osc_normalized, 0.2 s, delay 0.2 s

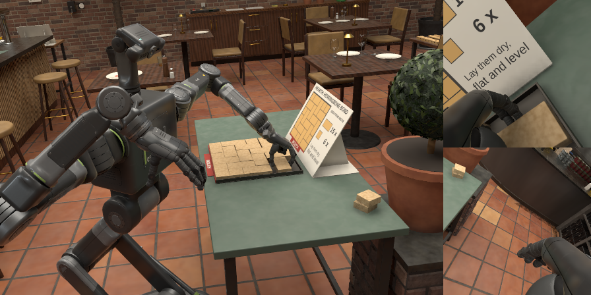R 330 -289 350, 0 0 -100, 94 35 0, 96, tips 15 -12 123, 21 106 124, 4 106 125, -13 107 122, -28 104 102. L 344 486 28, -4 -2 -100, -86 -51 5, 56, tips 15 -11 125, 24 -82 125, 7 -82 125, -10 -42 56, -22 -42 51. Base. Camera 784 -969 783, -40 82 -41, 91 41 -7

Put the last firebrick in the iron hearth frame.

[0.003, 0.002, -0.001, 0.000, 0.000, 0.000, -1.00, 0.000, 0.000, 0.000, 0.000, 0.000, 0.000, 0.000, 0.000, 0.000, 0.000, 0.000, 0.000, 0.000, 0.000, 0.000, -0.031, -0.023, 0.011, -0.029, 0.045, 0.000, -0.34, 0.000, -0.006, 0.000, -0.003, 0.007, 0.000, 0.000, 0.006, 0.000, 0.000, 0.011, 0.016, 0.006, 0.008, 0.023, 0.000, 0.000, 0.000]
